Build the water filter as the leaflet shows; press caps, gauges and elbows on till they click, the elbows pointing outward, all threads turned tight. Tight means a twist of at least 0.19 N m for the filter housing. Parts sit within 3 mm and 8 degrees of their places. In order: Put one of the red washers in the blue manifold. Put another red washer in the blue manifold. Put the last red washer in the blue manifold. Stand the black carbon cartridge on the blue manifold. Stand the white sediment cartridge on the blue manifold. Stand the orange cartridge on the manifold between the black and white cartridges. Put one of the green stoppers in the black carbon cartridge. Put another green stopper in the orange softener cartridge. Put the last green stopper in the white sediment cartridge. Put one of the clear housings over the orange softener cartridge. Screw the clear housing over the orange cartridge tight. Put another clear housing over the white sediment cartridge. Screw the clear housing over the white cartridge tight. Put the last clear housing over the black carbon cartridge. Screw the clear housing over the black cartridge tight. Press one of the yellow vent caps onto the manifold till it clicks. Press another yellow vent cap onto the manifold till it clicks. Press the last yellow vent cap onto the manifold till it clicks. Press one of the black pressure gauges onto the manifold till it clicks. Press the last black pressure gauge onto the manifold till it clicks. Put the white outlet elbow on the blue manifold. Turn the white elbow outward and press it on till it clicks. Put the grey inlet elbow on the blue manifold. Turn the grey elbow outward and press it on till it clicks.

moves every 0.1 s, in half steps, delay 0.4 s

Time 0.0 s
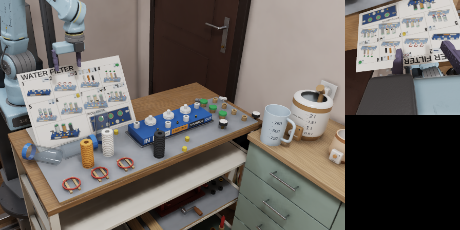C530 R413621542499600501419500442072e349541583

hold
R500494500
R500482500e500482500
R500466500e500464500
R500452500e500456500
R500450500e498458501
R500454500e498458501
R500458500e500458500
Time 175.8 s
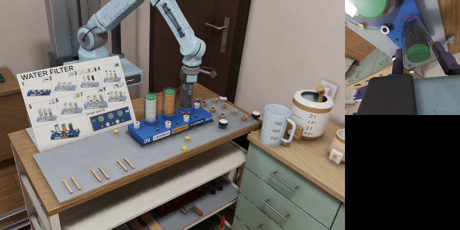C530 R521656563500600501499499600057e472555607

hold
R500500500500500500500
hold
hold
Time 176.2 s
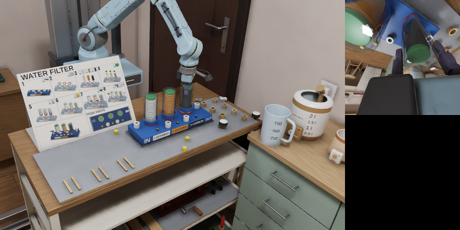C530 R519656563500600500526500597057e473554610

hold
R500500500500500500500
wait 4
R497500499501500502515
R499500498502494503500
R504500495501474502500
R513500491500448500500
R522500493500418500500
R531500499502396499500
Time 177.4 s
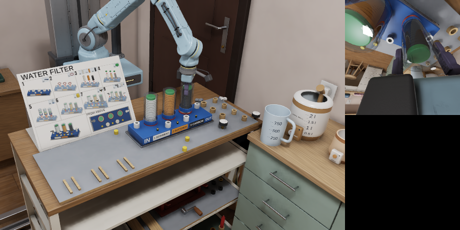C530 R518655563499600501526500597063e473555609

R532500508502388499500
R528500517500386500500
R525500527500386500500
R519500528502388499500
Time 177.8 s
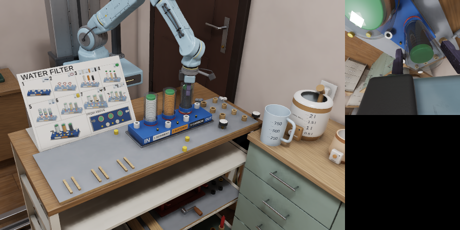C530 R522656562499600501478499598072e472556604

R511500531502388499500e483498478
R503500534502388499500e478496478
R496498534501386497500
R489500534501384497500
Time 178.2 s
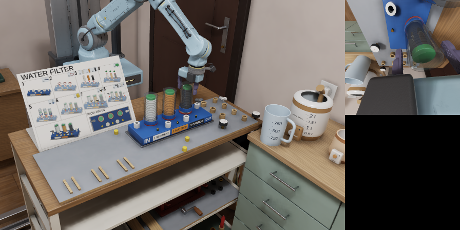C530 R528656566498600501411498546072e471558600

R481500529500388500500
R476500526500386500500
R472500519500388500500
R467500512502386499500
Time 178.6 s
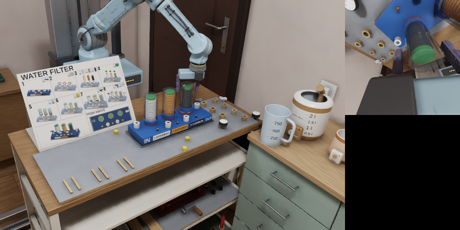C530 R528655574499600501407500463072e466556596

R466500506502388499500e462496465
R466500499502390499500e461500464
R468500492500394500500e465504466
R472500487500396500500
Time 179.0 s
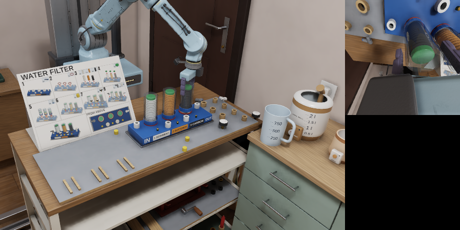C530 R523656579498600501468500405072e459554591

R480500482502412499500
R493502478502430499482
R499502484500456500500
R500500493500482500500
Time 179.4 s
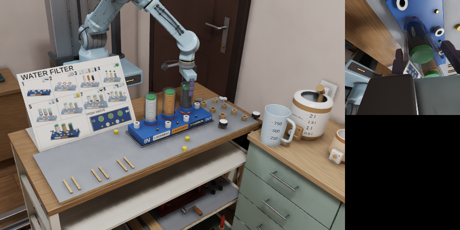C530 R516655578498600501549502413072e451554584

hold
R502500496500502500493
hold
hold
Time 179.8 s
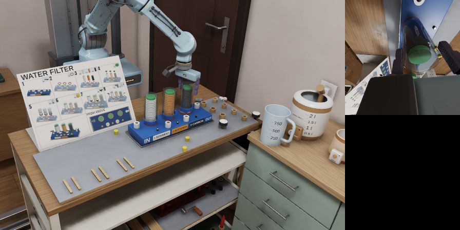C530 R514655575498600501582502443058e449556580

hold
hold
R504500499500520500500
R511500505500546500500
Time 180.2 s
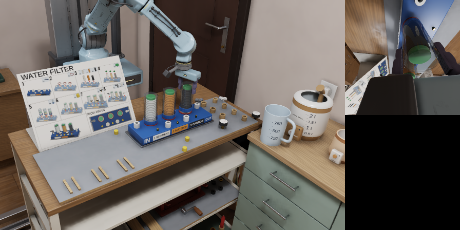C530 R514655575499600501583502444057e449556580

R516500509500572500500
R521500510498594501500
R526500507498608501500
R528500503499612503500
R529500497499612503500e534504525
